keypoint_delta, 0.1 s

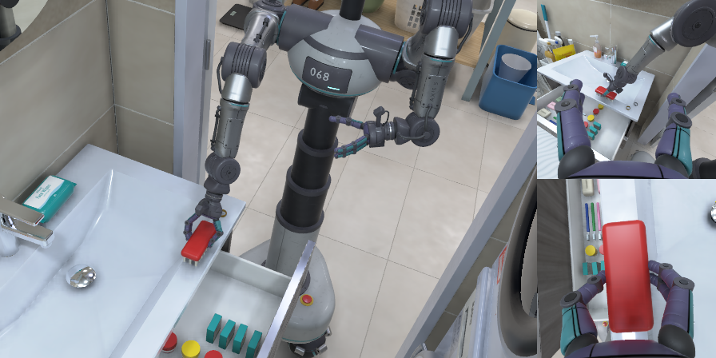R -29 973 799, -20 85 -49, -93 0 37, 38, tips 0 -24 95, 8 26 96, -8 26 96. L 229 703 877, -98 22 -2, -4 -7 100, 83, tips 0 50 96, 8 -49 97, -8 -49 97. Camera 1881, 9 69 72, 99 -13 0

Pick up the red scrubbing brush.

R494477529483501506512500496t500534482i500468488m500468488 L500500500
